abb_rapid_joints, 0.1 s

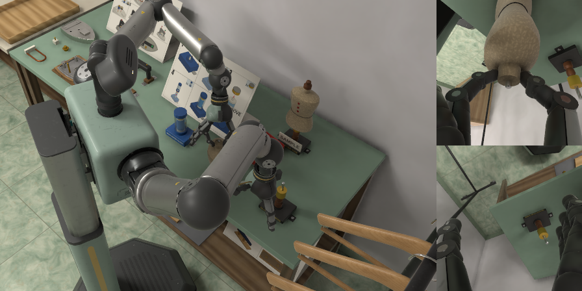R joints 3 133 14 137 -64 40 61, 346 -340 303, -1 1 -100, 0 100 1, 126, tips 0 -75 145, 23 74 147, 0 74 147, -23 74 147. L joints 112 32 -107 119 -54 24 -22, 412 12 195, -17 -37 -91, 90 -43 0, 23, tips 0 21 144, 23 -97 134, 0 -20 146, -23 -97 134. Torso joints 714. Base. Camera -139 -916 1381, 34 57 -74, 88 -47 4
T_ROB_R: MoveAbsJ [3.3,132.7,14.0,136.8,-64.1,39.6,60.5], vmax, fine, tool0;
T_ROB_R: g_MoveTo 126.1;
T_ROB_R: Set_thumb [0.0,-75.3,145.1];
T_ROB_R: Set_index [23.0,73.7,146.7];
T_ROB_R: Set_middle [0.0,73.7,146.7];
T_ROB_R: Set_ring [-23.0,73.6,146.7];
T_ROB_L: MoveAbsJ [112.0,32.0,-107.5,118.6,-53.6,24.2,-22.5], vmax, fine, tool0;
T_ROB_L: g_MoveTo 23.2;
T_ROB_L: Set_thumb [0.0,21.1,144.3];
T_ROB_L: Set_index [23.0,-96.7,134.1];
T_ROB_L: Set_middle [0.0,-19.9,146.3];
T_ROB_L: Set_ring [-23.0,-96.7,133.9];
Set_torso [714.1];
Set_base [0.0,0.0,0.0];

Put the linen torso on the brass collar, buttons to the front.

T_ROB_R: MoveAbsJ [3.4,132.6,13.9,136.9,-64.2,39.5,60.5], vmax, fine, tool0;
T_ROB_R: Set_index [23.0,73.6,146.8];
T_ROB_L: MoveAbsJ [114.8,31.6,-104.4,117.9,-55.4,27.7,-19.2], vmax, fine, tool0;
T_ROB_L: g_MoveTo 8.3;
T_ROB_L: Set_thumb [0.0,-0.4,135.7];
T_ROB_L: Set_index [23.0,-90.3,139.1];
T_ROB_L: Set_middle [0.0,13.6,129.5];
T_ROB_L: Set_ring [-23.0,-90.2,138.9];
Set_base [-0.2,0.0,0.0];
